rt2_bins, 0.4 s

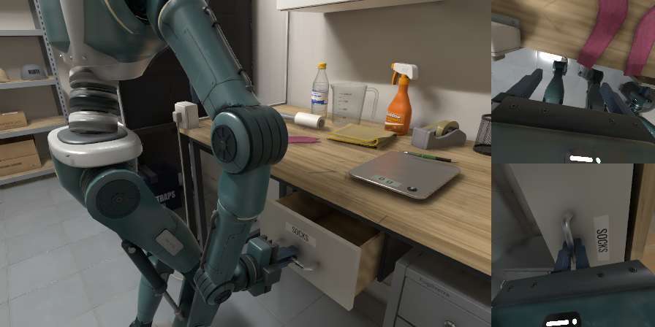R 226 -380 650, 98 0 -20, 20 0 98, 10. L 293 80 926, 1 -1 -100, 1 -100 1, 110. Base. Camera -185 -761 1105, 56 74 -38, 79 -61 -3

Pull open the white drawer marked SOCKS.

0 57 128 128 128 128 128 255 128 128 128 128 128 128 0 128 128 128
